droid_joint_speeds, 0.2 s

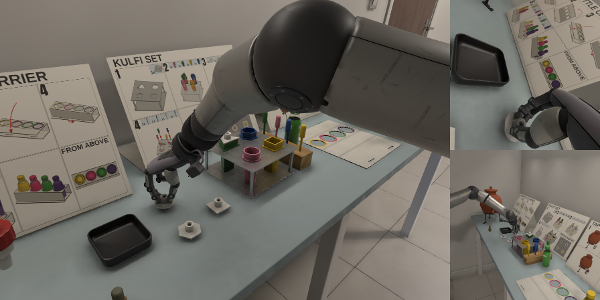R joints 108 10 -50 77 -76 47 88, 539 -462 27, 0 0 -100, 99 -15 0, 9, tips 13 27 104, 20 47 105, 5 51 105, -8 34 51. Torso joints 697. Base. Camera 389 27 399, 5 -89 -46, -100 -6 2

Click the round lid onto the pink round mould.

[0.36, 0.08, -0.24, 0.20, -0.26, 0.43, -0.24, 1.00, 0.000, 0.000, 0.000, 0.000, 0.000, 0.000, 0.000, 0.000, 0.000, 0.000, 0.000, -0.008, 0.000, 0.000, 0.000, 0.00]
